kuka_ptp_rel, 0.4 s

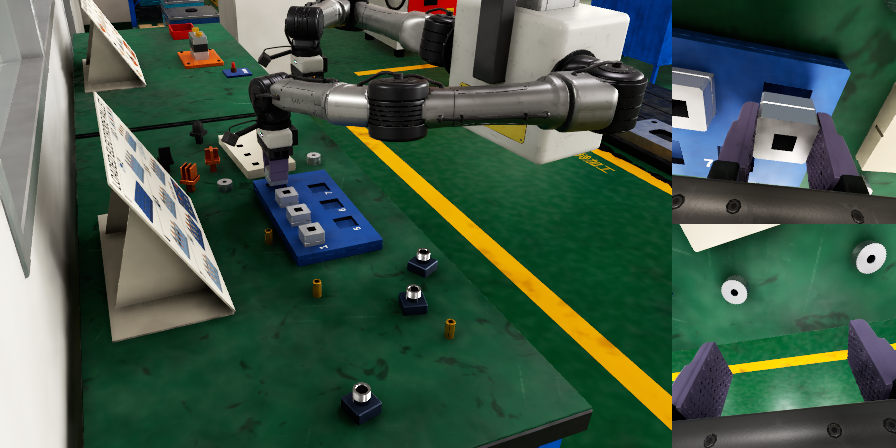R joints 99 89 -91 136 96 -95 55, 320 -390 149, 0 0 -100, -14 -99 0, 94. L joints 91 -16 -100 63 95 -81 70, 488 -208 63, 0 0 -100, -14 -99 0, 40. Torso joints 265. Base. Camera 951 906 630, -42 -76 -51, -88 48 0

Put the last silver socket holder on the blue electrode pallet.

L: PTP_REL {A1 -1.51, A2 -0.40, A3 -0.71, A4 -1.05, A5 -0.99, A6 0.86, A7 -0.48}
L: GRIP(29.9)
